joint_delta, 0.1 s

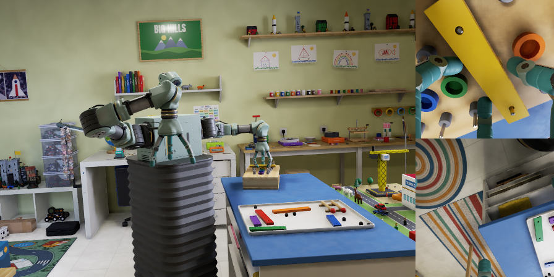R joints 111 51 -85 105 -122 136 96, 443 -274 331, 0 0 -100, 0 100 0, 142, tips 0 -82 147, 71 41 147, -71 41 147. L joints 100 136 -95 85 -136 110 43, -51 734 105, -3 4 -100, -63 77 5, 54, tips 0 35 147, 30 -18 147, -30 -17 147. Torso joints 362. Base. Camera 1598 -1043 557, -77 63 -11, 63 77 -5

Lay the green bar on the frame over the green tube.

L470500531521509520505501t500502500i502499500m498499500 B500500500
